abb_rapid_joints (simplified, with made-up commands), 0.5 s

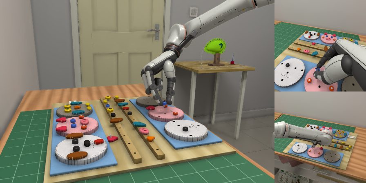R joints 43 19 100 34 73 -80, 584 -210 82, 0 52 -85, 100 0 0, 2, tips 22 49 177, 23 81 179, 9 62 97, -14 58 86, -30 57 78. Torso joints 270. Base. Camera 909 497 321, -30 -92 -26, -95 31 1
MoveAbsJ [42.8,19.4,99.7,33.6,72.9,-79.9], v10, fine, tool0;
g_MoveTo 1.7;
Set_thumb [22.0,48.6,177.4];
Set_index [22.5,81.3,179.1];
Set_middle [9.1,62.0,97.2];
Set_ring [-14.4,58.3,86.3];
Set_little [-30.4,57.1,78.4];
Set_torso [270.2];
Set_base [0.0,0.0,0.0];

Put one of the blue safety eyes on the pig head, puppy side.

MoveAbsJ [43.7,21.1,100.0,34.2,73.9,-81.3], v40, fine, tool0;
g_MoveTo 0.0;
Set_thumb [23.0,54.8,176.0];
Set_index [23.5,75.1,177.0];
Set_middle [9.0,61.7,97.6];
Set_ring [-13.8,57.8,86.5];
Set_little [-29.3,56.8,79.1];
